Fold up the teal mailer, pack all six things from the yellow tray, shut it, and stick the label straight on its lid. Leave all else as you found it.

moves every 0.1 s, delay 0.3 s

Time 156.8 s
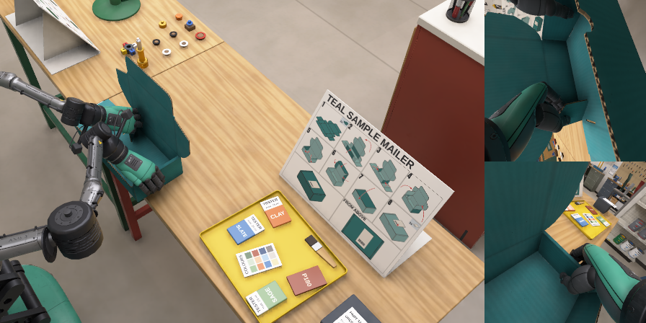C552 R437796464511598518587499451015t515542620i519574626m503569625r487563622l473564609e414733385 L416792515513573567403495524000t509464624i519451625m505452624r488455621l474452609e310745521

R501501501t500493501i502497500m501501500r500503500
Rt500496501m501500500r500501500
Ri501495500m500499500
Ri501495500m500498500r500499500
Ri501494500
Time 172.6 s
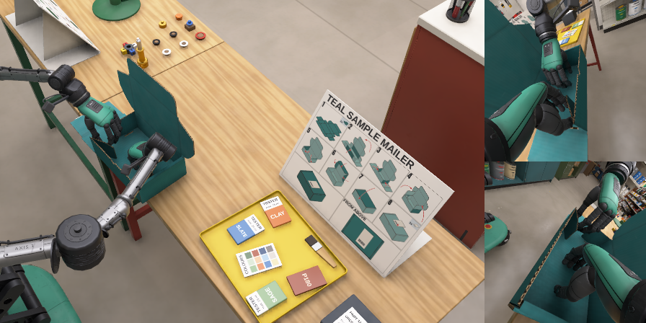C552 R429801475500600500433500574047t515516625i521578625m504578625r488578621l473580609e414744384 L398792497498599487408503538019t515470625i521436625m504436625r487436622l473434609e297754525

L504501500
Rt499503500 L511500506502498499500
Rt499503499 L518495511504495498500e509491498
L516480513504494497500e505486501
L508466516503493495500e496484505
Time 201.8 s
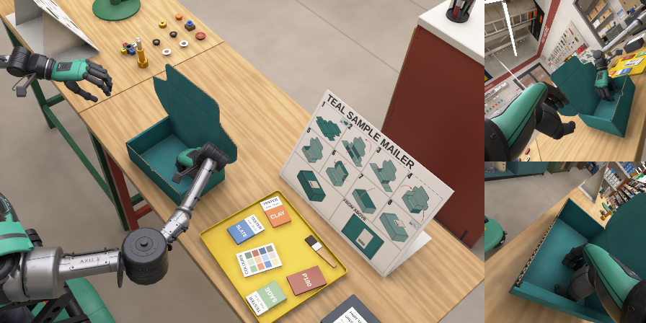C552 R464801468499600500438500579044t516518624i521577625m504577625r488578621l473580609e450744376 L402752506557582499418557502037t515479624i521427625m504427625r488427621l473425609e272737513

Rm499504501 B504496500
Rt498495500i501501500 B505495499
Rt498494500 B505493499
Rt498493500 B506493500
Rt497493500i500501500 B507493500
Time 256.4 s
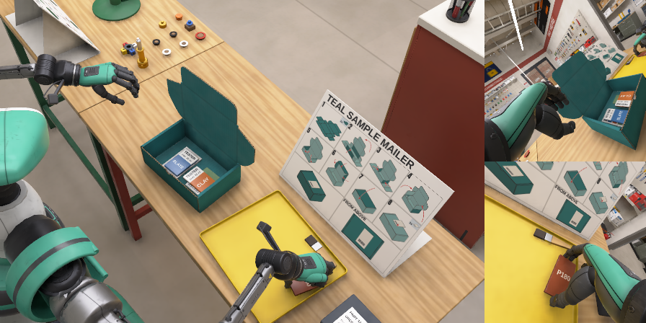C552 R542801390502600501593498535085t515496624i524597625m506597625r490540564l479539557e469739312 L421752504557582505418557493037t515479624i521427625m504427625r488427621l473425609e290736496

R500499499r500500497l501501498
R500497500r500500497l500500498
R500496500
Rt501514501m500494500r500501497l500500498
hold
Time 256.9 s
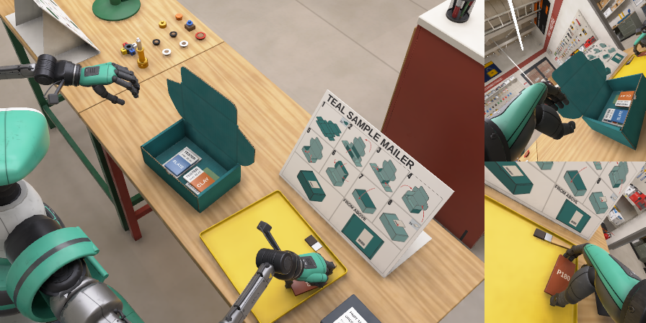C552 R542800390502600500594498535085t514497625i524596625m506597626r490540560l479540554e469739312 L421752504557582505418557493037t515479624i521427625m504427625r488427621l473425609e290736496

hold
Rr499501499l500501499
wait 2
Rr500502499
R500498500
R500492500
R500485500
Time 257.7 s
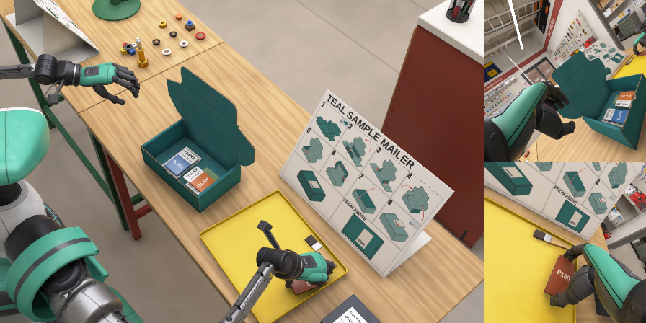C552 R542800390502600500594498535085t515497624i524596625m506597626r490542557l478541551e469739312 L421752504557582505418557493037t515479624i521427625m504427625r488427621l473425609e290736496

R500479500
R499477500
R499486500
R500495500
hold
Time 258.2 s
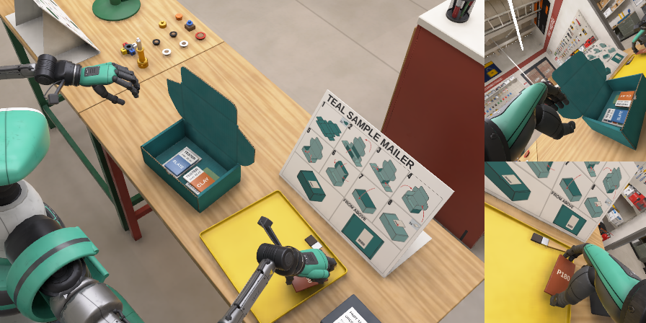C552 R542793390502600500594498535085t515497624i524596625m506597626r490543556l478541551e469738312 L421752504557582505418557493037t515479624i521427625m504427625r488427621l473425609e290736496

hold
R499477502
R495457506500499500500
R483460518500495500500
R471476530500492500500
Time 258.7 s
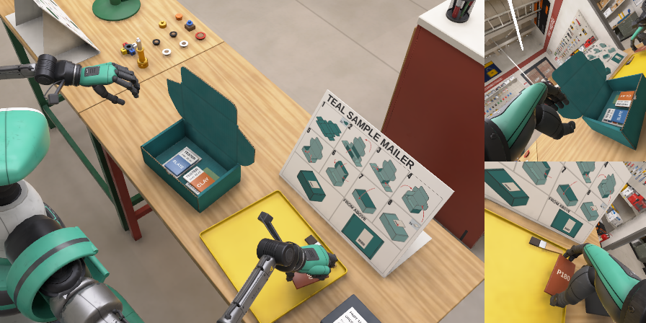C552 R542787390502600500594498535085t515497624i524596625m506597626r490543556l478541551e469738312 L421752504557582505418557493037t515479624i521427625m504427625r488427621l473425609e290736496

R464488538500491500500
R463494540500491500500
R462497540500491501500
R462497540500491501500e512495517
R462496540500491500500e512494520
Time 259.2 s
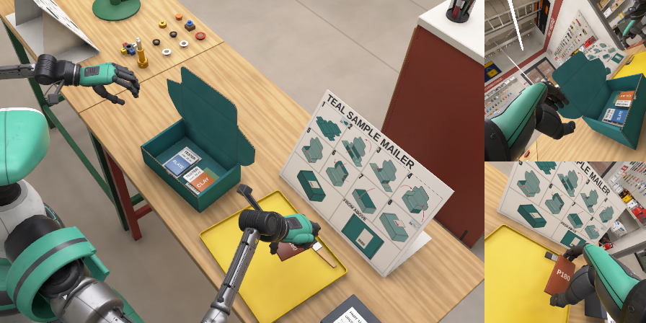C552 R527775406502600501588498547085t515497624i524596625m506597626r490543556l478541551e472736316 L421752504557582505418557493037t515479624i521427625m504427625r488427621l473425609e290736496

R463495540500490500500e513494524
R463497540500490501500e513495526
R463496540500491500500e513495530
R462497539500492500500e512494532
R462498540500493500500
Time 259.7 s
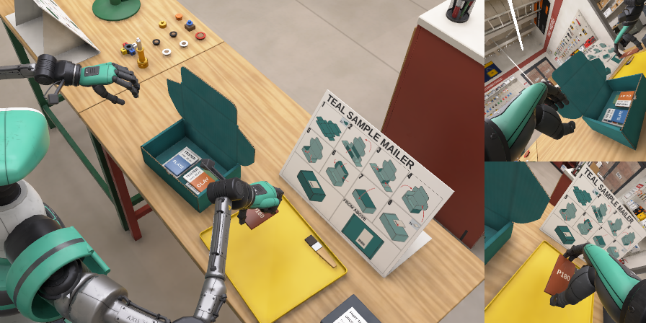C552 R507773428502600501579498562085t515497624i524596625m506597626r490543556l478541551e478734327 L421752504557582505418557493037t515479624i521427625m504427625r488427621l473425609e291736496

R462499540
R463500540501498500500
R463501540e505494545
R463501540e502494548
R462501540e498493551
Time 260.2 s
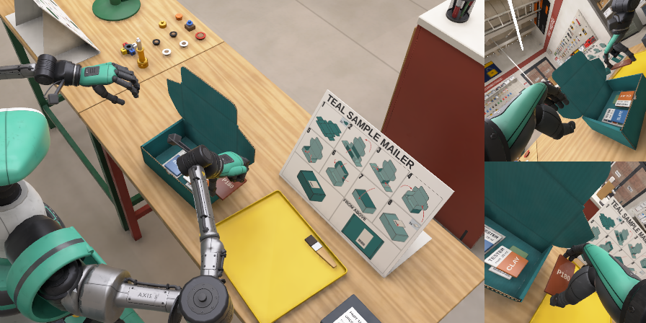C552 R487772450502600501572498569085t515497624i524596625m506597626r490543556l478541551e484731348 L421752504557582505418557493037t515479624i521427625m504427625r488427621l473425609e290736496

R462502540
R463502540500499500500
R463504539
R467514535e486502544
R474527529e487507535
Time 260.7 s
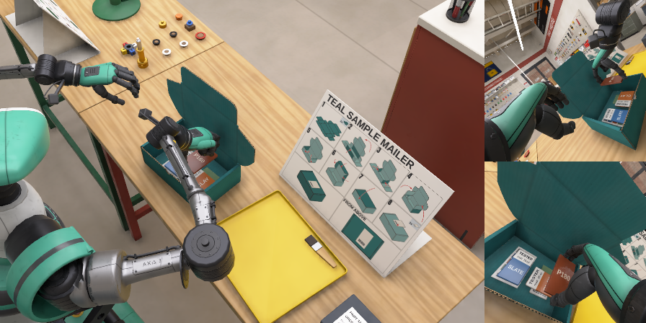C552 R467773472501600501572498570085t515497624i524596625m506597626r490543556l478541551e483728375 L421752504557582505418557493037t515479624i521427625m504427625r488427621l473425609e290736496

R485541518e491516523
R494547509e496521511
R499536502
R500519500
R500509499
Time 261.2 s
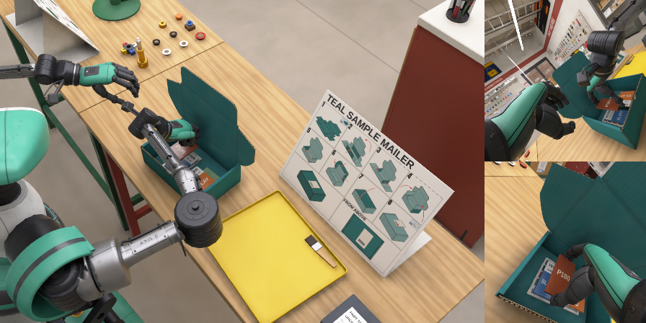C552 R456789485501600500571499570085t515497624i524596625m506597626r490543556l478541551e477734391 L421752504557582505418557493037t515479624i521427625m504427625r488427621l473425609e290736496

R500508499t500510501i499494501m500495500
R500506499t500503500i500498500m500498500
Rt500499500i500501500m500501500
Rt500499500i500502500m500502500
Rt500499500i500502500m500502500
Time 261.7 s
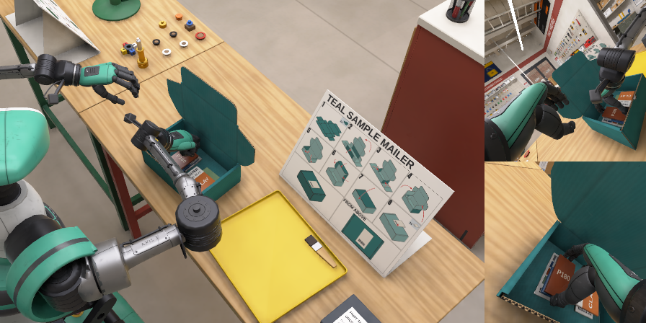C552 R456796485501600501571498570086t515496624i524596625m506597626r490543556l478541551e477738392 L421752504557582505418557493037t515479624i521427625m504427625r488427621l473425609e290736496

R500499500t500498500i500502500m500503500
Rt500496500i500505500m500505500r500499501l500499501
Rm500504500r500499502l500499504
Rr500498506l500499503
Rr500499504l501499506
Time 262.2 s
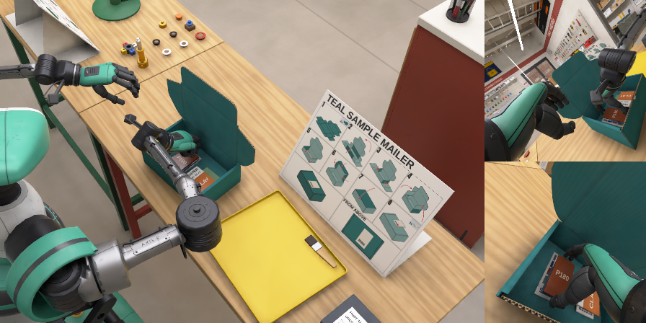C552 R456796485501600501571498570094t514492624i524601625m506601626r490543556l478541551e477738392 L421752504557582505418557493037t515479624i521427625m504427625r488427621l473425609e290736496

Rr500499507
Rr500499505l501499504
Rr500499503l500500502
Rr500500502
Rl500500501
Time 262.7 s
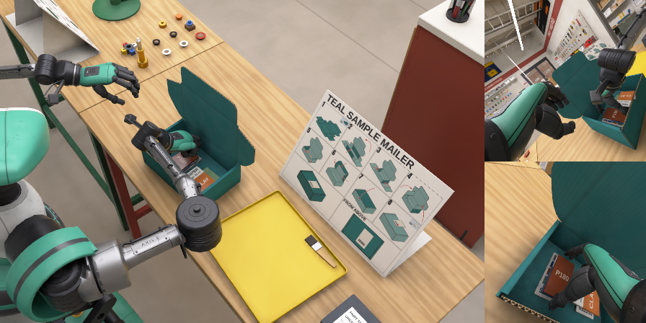C552 R456796485501600501571498570096t514490624i524604625m506603626r490541564l479539558e477738392 L421752504557582505418557493037t515479624i521427625m504427625r488427621l473425609e290736496

Ri499500500r500500501
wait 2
R500497500
R500483500
R500470500
R500476500
hold
R500499500
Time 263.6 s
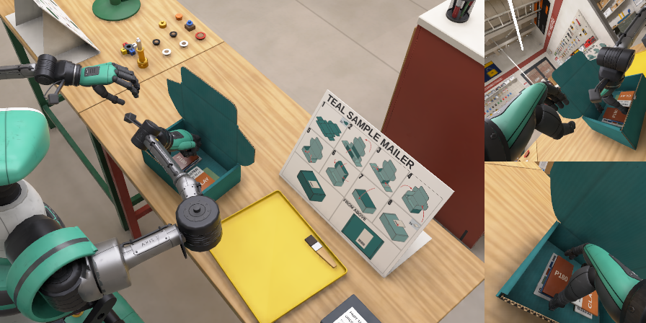C552 R456792485501600501571498570096t514490624i523604625m506603626r490540566l479539560e478735391 L421752504557582505418557493037t515479624i521427625m504427625r488427621l473425609e290736496

hold
hold
Ri499500500m499494500
Rt500499500i496501500m498471494
Rt501498499i494502499m499447473
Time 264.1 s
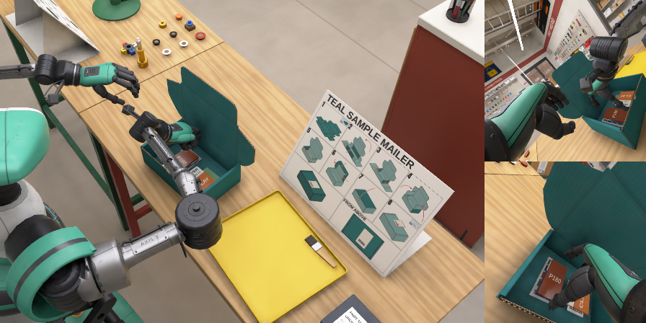C552 R456788485501600501571498570096t514490624i523604625m506603626r490540566l479539560e478734391 L421752504557582505418557493037t515479624i521427625m504427625r488427621l473425609e290736496

Ri493502499m500450455
Rm502471460
Rt500499500m501491477
hold
Rm501499494
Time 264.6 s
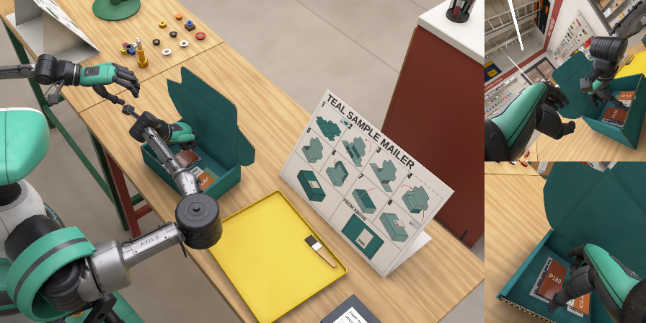C552 R456788485501600501571498570072t515488623i516605624m506546585r490540566l479539560e477735391 L421752504557582505418557493037t515479624i521427625m504427625r488427621l473425609e290736496

R500496499t500507502i500497501
R502479495500501500500t500512502i500492502e501486496
R506462489t500511501i500488501m500500499
R517466478500501500500t500510499i500488500
R528481468t500508496
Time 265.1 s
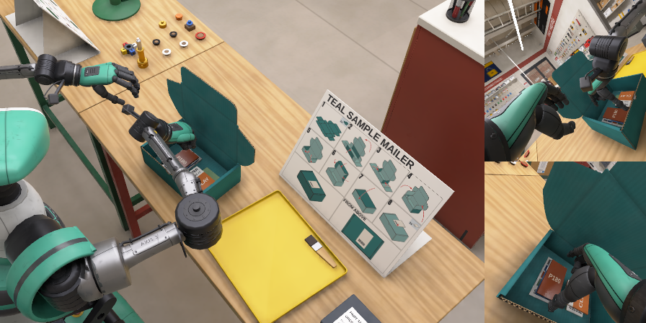C552 R456784485501600501572498570064t515493625i515602625m507544574r490540566l479539560e478732390 L421752504557582505418557493037t515479624i521427625m504427625r488427621l473425609e290736496

R534492463500501500500t500510490i500493491
R535495462500502500500t500513483i500489483e511500455
R535497461i501489484e508499452
R535497461499501500500t501511491i501490490e505501452
R535497461499501500500t500504497i500497497e502504452
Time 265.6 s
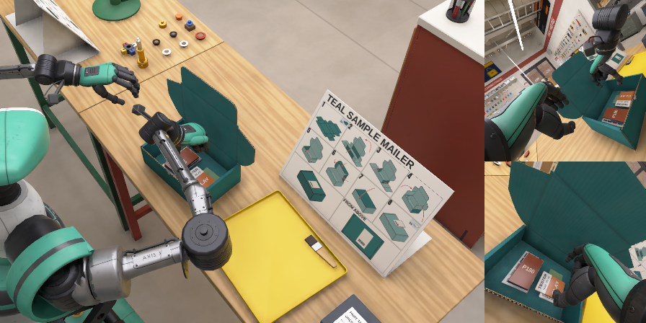C552 R470774468502600502573498568037t516511616i515583618m506544574r490540566l479539560e484729371 L421752504557582505418557493037t515479624i521427625m504427625r488427621l473425609e290736496

R536497462t500504499i500497499e498503456
R537497463500502500500t500500499i500498499
R537498464t500504499i501494498m500500498r500500498l500500498
R539500467500502501500t500501500i500499500m500500501r499500500l501500500
R542502470499502500500t500504499i500496499m500500499r500500499l500500499
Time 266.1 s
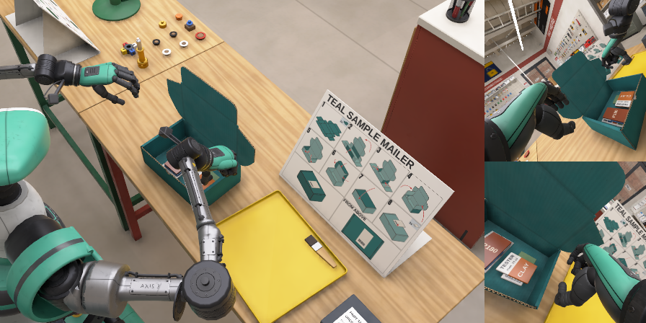C552 R489772447502600501575498566024t516520606i516574608m506544574r490540566l479539560e484731345 L421752504557582505418557493037t515479624i521427625m504427625r488427621l473425609e290736496

R544504472499502500500t501499500i500501501m500500501r500500501l500500501
R545504474500503500500t500501500i500498500
R546504474t501499501i500502501
R546505474500502500500e495500488
R545504475500502499500t500499500
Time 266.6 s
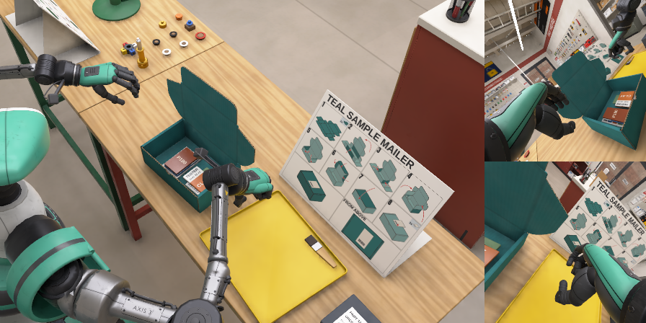C552 R512774431501600501577499563020t517522606i517571607m506544574r490540566l478539559e480734330 L421752504557582505418557493037t515479624i521427625m504427625r488427621l473425609e290736496

R545504475500503499500
R545505474
R545506475501502500500
R540514477501502499500
R533525481500502499500
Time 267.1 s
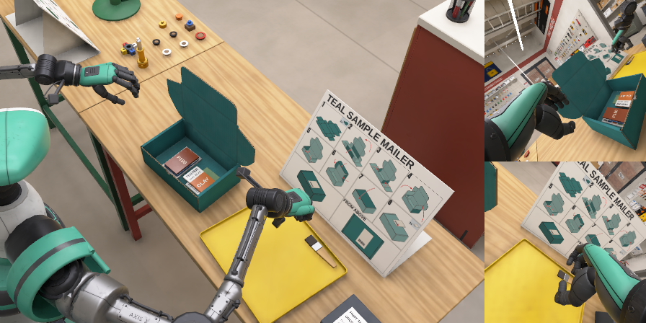C552 R537776417501600500580499560021t517522606i517572608m506544574r490540566l478539560e478735326 L421752504557582505418557493037t515479624i521427625m504427625r488427621l473425609e290736496

R519538489
R507544496
R500530499
R499511500e500499500
hold
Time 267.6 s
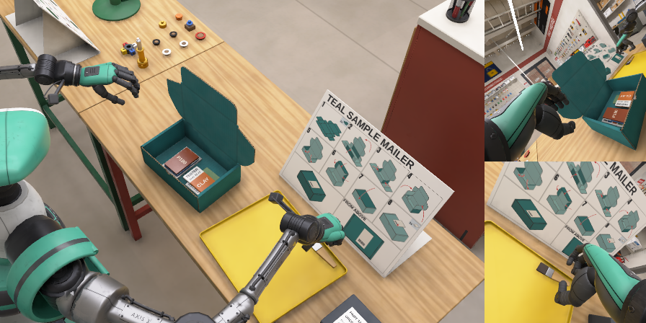C552 R551792409501600501581499559021t516522606i517572608m506544574r490540566l478539560e478739327 L421752504557582505418557493037t515479624i521427625m504427625r488427621l473425609e290736496

hold
R501513501
R503524502
R502521502
R500511501
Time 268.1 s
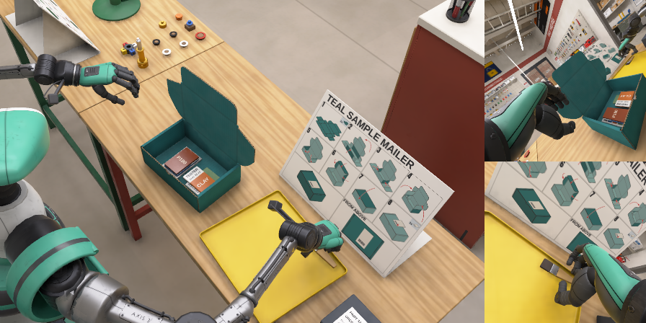C552 R551796409502600501581498559021t516522606i517572608m506544574r490540566l478539560e479739328 L421752504557582505418557493037t515479624i521427625m504427625r488427621l473425609e290736496

R500505500
R499504499
R498504498
R496504497
R495504496
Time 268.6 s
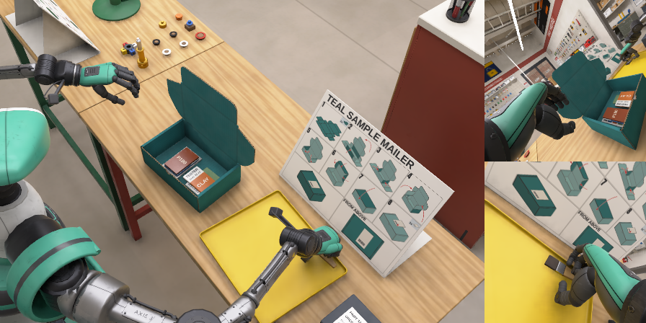C552 R551803409502600501581498559021t516522606i517572607m506544574r490540566l478539560e479741329 L421752504557582505418557493037t515479624i521427625m504427625r488427621l473425609e290736496

R495504495i499500501
R495505495
R495506496
R495507496
R495508496
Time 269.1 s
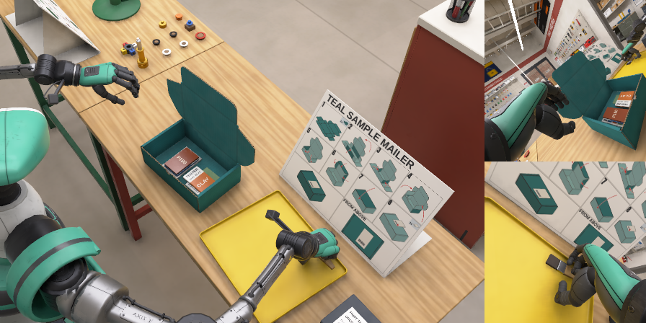C552 R549804408502600502581497559021t516522606i517572607m506544574r490540566l478539560e478741327 L421752504557582505418557493037t515479624i521427625m504427625r488427621l473425609e290736496

Ri499501503
hold
R499508498i499502504
hold
hold
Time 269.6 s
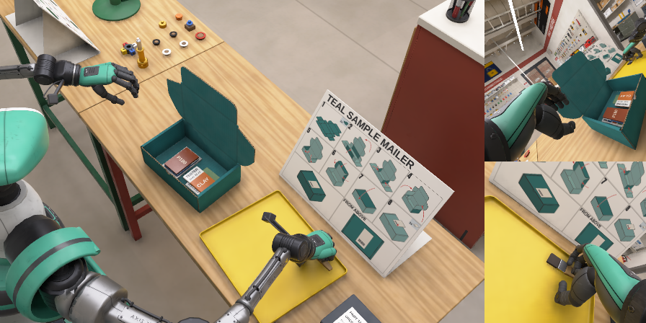C552 R548804407503600502581497559021t516522606i517571606m506544574r490540566l478539560e477741325 L420752504557582505418557493037t515479624i521427625m504427625r488427621l473425609e290736496

Ri498504505
hold
R499507498i498505505
R498506496
R496504495i498505505
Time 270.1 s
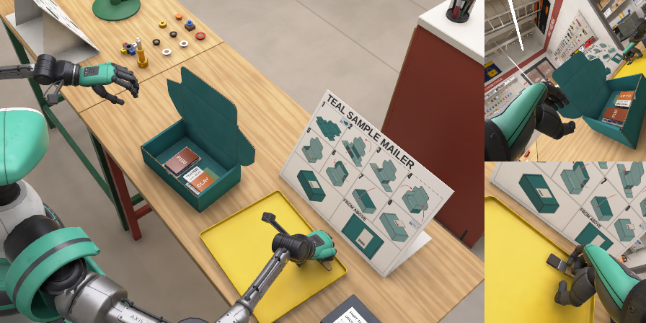C552 R548804407503600502581496559020t516522606i517570606m506544574r490540566l478539560e477741325 L420752504557582505418557493037t515479624i521427625m504427625r488427621l473425609e290736496

R495505494i498505504
R494507493i499503503
R494509493
R495510494
R496511495i500499501
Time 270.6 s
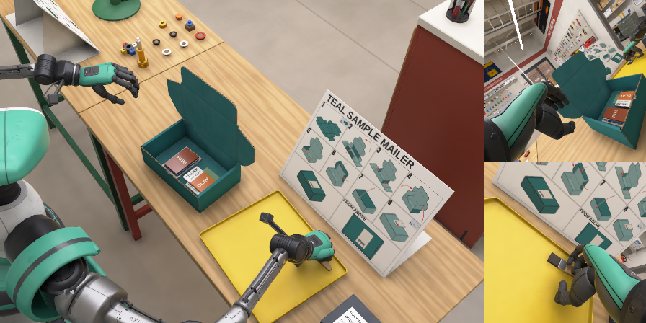C552 R546803406503600502581496559023t516522606i516575609m506544574r490540566l478539560e476740323 L420752504557582505418557493037t515479624i521427625m504427625r488427621l473425609e290736496

R496511495i500498501
hold
Ri500498502
hold
hold
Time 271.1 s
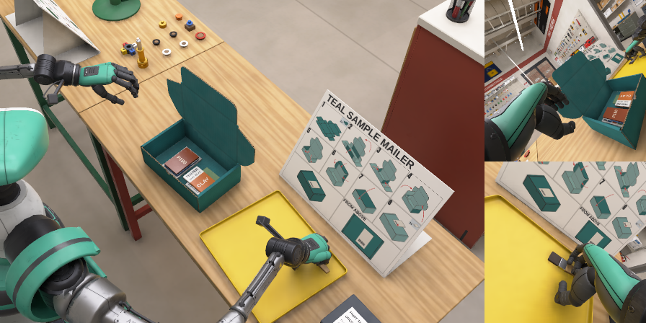C552 R544803404503600502581496559022t516521606i516573608m506544574r490540566l478539560e475740321 L420752504557582505418557493037t515479624i521427625m504427625r488427621l473425609e290736496

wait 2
Ri499502503
Ri499503503
R498509498
R495508496i499504503
R492507493i499504504
R491507493
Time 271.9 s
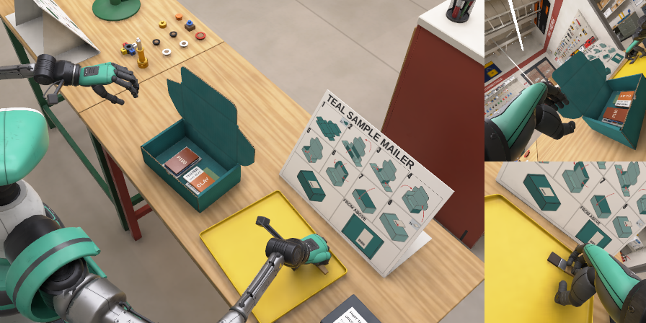C552 R544804404503600502581496559021t516521606i517571607m506544574r490540566l478539560e475740321 L420752504557582505418557493037t515479624i521427625m504427625r488427621l473425609e290736496

R492508493
R493508493i499499502
R494507494i500498502
R497499496
R500493499i500497501
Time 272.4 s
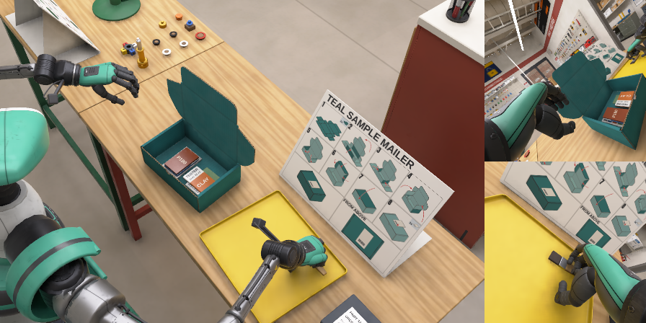C552 R541803402503600502581496559023t516521606i516575609m506544574r490540566l478539560e473740317 L420752504557582505418557493037t515479624i521427625m504427625r488427621l473425609e290736496

R506493504
R510495508i500498498
R511498509i500499498
R511499508i500500498
hold
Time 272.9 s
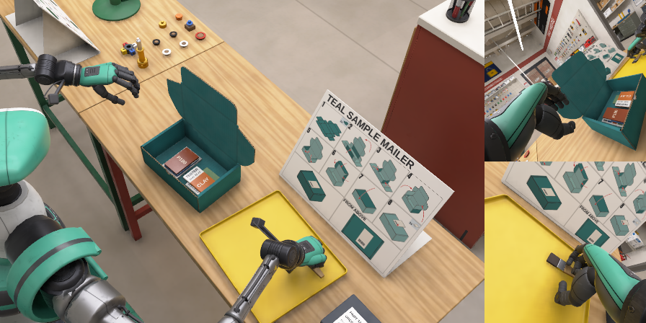C552 R542801402502600501581498559022t516521606i516572610m506544574r490540566l478539560e474740319 L421752504557582505418557493037t515479624i521427625m504427625r488427621l473425609e290736496

hold
hold
hold
R499502499500501500500
R499505498500502500500
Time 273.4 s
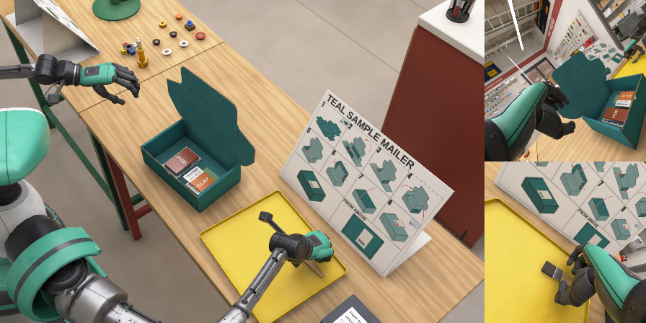C552 R545801405502600501581498559021t516521606i517572607m506544574r490540566l478539560e476740322 L421752504557582505418557493037t515479624i521427625m504427625r488427621l473425609e290736496

R499508498500502500500
R499509499
R499509500
R500508500
R500505500
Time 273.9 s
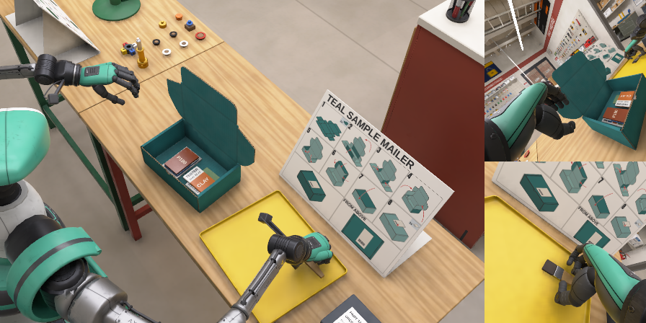C552 R545803404502600501582498557021t516521606i517572607m506544574r490540566l478539560e475741322 L421752504557582505418557493037t515479624i521427625m504427625r488427621l473425609e290736496

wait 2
Rt501502501i500498501
Rt501505501i501496501
hold
Ri501495500
Ri500495500
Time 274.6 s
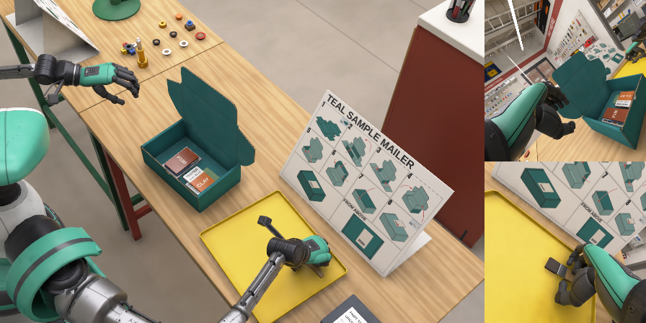C552 R545805404502600501582498557020t516522606i517571607m506544574r490540566l478539560e476741322 L421752504557582505418557493037t515479624i521427625m504427625r488427621l473425609e290736496

Rt500502500i500495500
Rt500502500i500495500
Rt500499500i500499500
Rt500502499i500498499m500500498r500500498l501500499
Ri500498499m500500497r500500497l501500497
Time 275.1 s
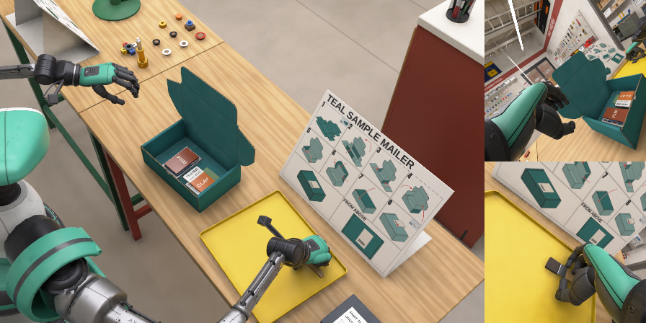C552 R545805404502600501582498557013t517526606i518565608m506544574r490540566l478539560e476741322 L421752504557582505418557493037t515479624i521427625m504427625r488427621l473425609e290736496

Rt501504499i501496499m500500497
R500497500m500500497r500500497
R500492500m500500497r500500497l501500498
R500489500
R500487499t499502499m500500497r500500497l500500498
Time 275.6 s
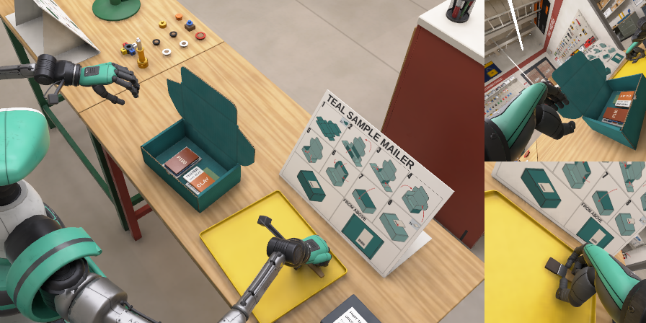C552 R545805404502600501582498557011t517527606i518564607m506544571r490540563l479539557e476741322 L421752504557582505418557493037t515479624i521427625m504427625r488427621l473425609e290736496

R500477500m500500497l500500498
R500470501
R499479500m500501498r500501498l500501498
hold
R500499499
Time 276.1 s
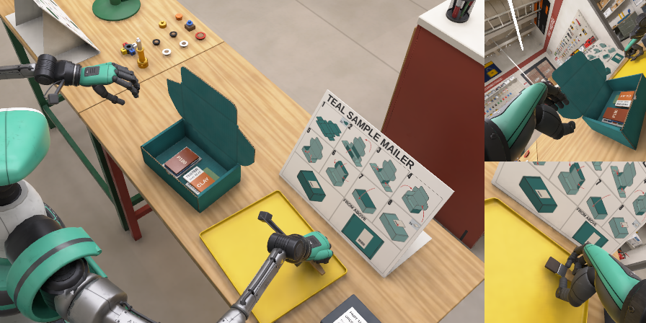C552 R545797404502600501582498557011t517528607i518564608m506544567r490540560l479539554e475739321 L421752504557582505418557493037t515479624i521427625m504427625r488427621l473425609e290736496

Rm500500499r499502499l500501499
hold
R500500500
R499488501e501494501
R498467502
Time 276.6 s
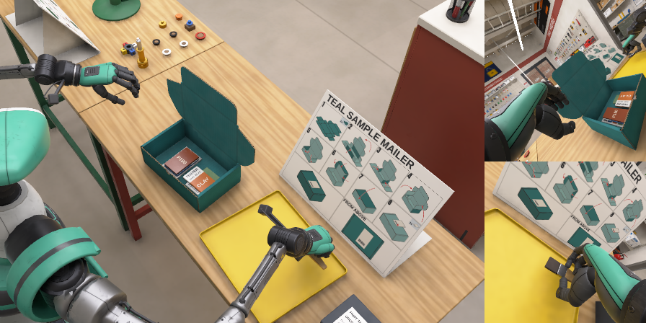C552 R545793404502600501582498557011t517528607i518564608m506545565r490542557l478541552e475739321 L421752504557582505418557493037t515479624i521427625m504427625r488427621l473425609e290736496

R488459509501499500500
R473470519500497500500
R463483527500496500500
R458491531500495500500
R457495532499495501500
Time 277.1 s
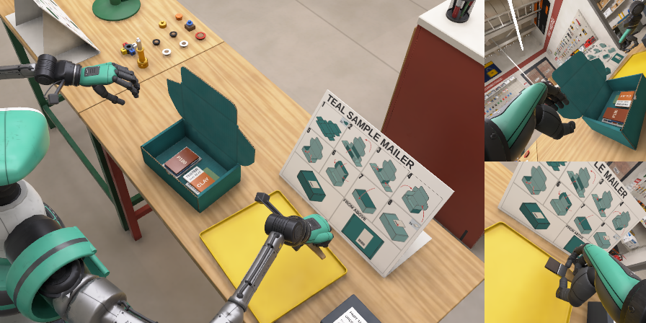C552 R539780408502600501581498558011t517528607i518564608m506544564r490542557l478541552e475736320 L421752504557582505418557493037t515479624i521427625m504427625r488427621l473425609e290736496

R457496532499495501500
R457496532500496500500e507496513
R456496532500496500500e508495516
R457496532500496501500e509494520
R458498533500496501500
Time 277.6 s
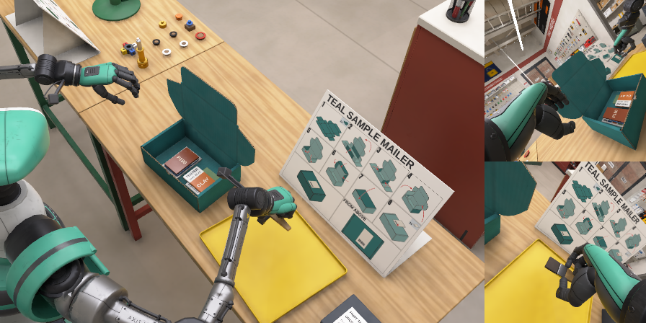C552 R516777425502600501576498565011t517528607i518564608m506544564r490542557l478541552e478735326 L421752504557582505418557493037t515479624i521427625m504427625r488427621l473425609e290736496

R460498535500497500500
R461500537500498500500
R462501538
R463501539e507496543
R463501539e504495546
